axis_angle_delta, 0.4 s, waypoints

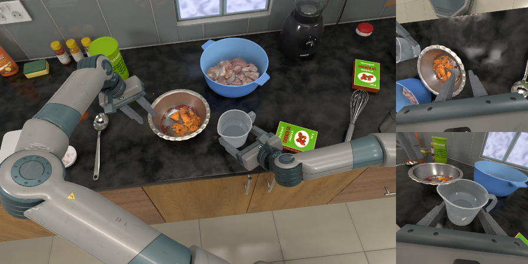R 563 305 45, 63 61 -49, 70 -71 1, 94. L 544 605 107, 14 -27 -95, -43 85 -31, 41. Camera 75 275 858, 50 16 -85, 21 -98 -7

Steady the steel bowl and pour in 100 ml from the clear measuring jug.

right position: -0.1 0.0 -1.3; rotation: 0.46 0.44 -0.77 0.1; gripper: 8.4
left position: -0.4 0.7 4.5; rotation: 0.32 0.94 -0.12 0.1
